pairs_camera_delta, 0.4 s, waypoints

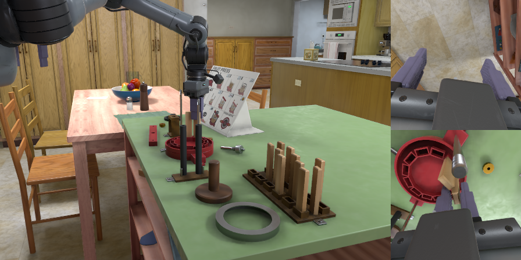R 6 -51 1168, 0 97 26, 45 -24 86, 18. L -545 -221 1113, 0 96 27, 98 5 -19, 94. Base. Camera 380, 0 -96 -27

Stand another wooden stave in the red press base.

R: position x=+2 y=-29 z=-10 rotation rx=+0.0 ry=+0.5 rz=+0.2 | L: position x=+0 y=+0 z=+0 | base forward=+0 left=+0 turn_left=+0.0
